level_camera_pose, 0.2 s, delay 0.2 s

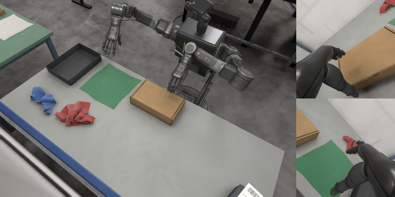R -175 811 978, -1 100 -8, -27 -8 -96, 96, tips 20 -13 123, 21 107 124, 4 154 102, -17 145 97, -38 123 85. L 176 883 757, -10 98 -16, 50 19 84, 96, tips 15 12 123, 21 -106 124, 4 -106 125, -12 -107 122, -28 -104 102. Base. Camera 1883, 2 80 59, 100 -3 0
R456703495499600492473492404096t500500500i500500500m500500500r500500500l500500500 L544721439490598484550519584096t500500500i500500500m500500500r500500500l500500500 B500500500

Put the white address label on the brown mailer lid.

Ri500503498 L554715434488596476542527587096t500499500l500501501
